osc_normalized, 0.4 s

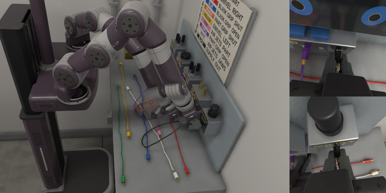R 542 -314 175, 55 1 -84, 3 -100 1, 13. L 545 -187 61, 66 -3 -75, -5 -100 0, 14. Base. Camera 174 -955 888, 16 74 -65, 99 -13 9

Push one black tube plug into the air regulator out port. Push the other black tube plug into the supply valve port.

[-0.037, -0.013, 0.030, 0.000, -0.006, -0.012, 0.46, -0.039, 0.003, 0.035, 0.002, 0.005, 0.001, 0.37, 0.002, 0.000, 0.002]
